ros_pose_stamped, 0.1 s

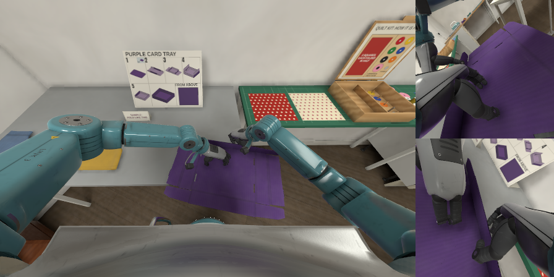R 461 -140 40, -14 -9 -99, 84 52 -17, 25, tips 16 18 106, 17 73 107, 6 43 75. L 393 -38 17, 0 -1 -100, -9 100 -1, 63, tips 15 -8 124, 22 -86 125, 4 -86 125. Base. Head 0 55. Camera 123 0 600, 57 0 -82, 0 -100 0
right_pose: {position: {x: 0.4610, y: -0.1402, z: 0.0398}, orientation: {x: -0.483, y: -0.872, z: 0.073, w: 0.041}}
right_gripper: {position: 0.0253}
right_thumb: {thumb_x: 0.0161, thumb_y: 0.0178, thumb_z: 0.1063}
right_index: {index_x: 0.0166, index_y: 0.0731, index_z: 0.1067}
right_middle: {middle_x: 0.0061, middle_y: 0.0431, middle_z: 0.0746}
left_pose: {position: {x: 0.3930, y: -0.0379, z: 0.0172}, orientation: {x: -0.044, y: 0.999, z: -0.003, w: 0.000}}
left_gripper: {position: 0.0634}
left_thumb: {thumb_x: 0.0154, thumb_y: -0.0078, thumb_z: 0.1243}
left_index: {index_x: 0.0215, index_y: -0.0859, index_z: 0.1249}
left_middle: {middle_x: 0.0037, middle_y: -0.0864, middle_z: 0.1252}
base: {forward: 0.0000, left: 0.0000, turn_left: 0.000}
head: {pan: 0.000, tilt: 0.961}

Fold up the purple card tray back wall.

right_pose: {position: {x: 0.4708, y: -0.1424, z: 0.0369}, orientation: {x: -0.483, y: -0.871, z: 0.081, w: 0.046}}
right_gripper: {position: 0.0251}
right_thumb: {thumb_x: 0.0160, thumb_y: 0.0176, thumb_z: 0.1062}
right_index: {index_x: 0.0166, index_y: 0.0731, index_z: 0.1076}
right_middle: {middle_x: 0.0061, middle_y: 0.0437, middle_z: 0.0746}
left_pose: {position: {x: 0.3935, y: -0.0359, z: 0.0098}, orientation: {x: -0.042, y: 0.999, z: -0.005, w: 0.001}}
left_gripper: {position: 0.0490}
left_thumb: {thumb_x: 0.0114, thumb_y: -0.0126, thumb_z: 0.1243}
left_index: {index_x: 0.0215, index_y: -0.0860, index_z: 0.1248}
left_middle: {middle_x: 0.0037, middle_y: -0.0851, middle_z: 0.1254}
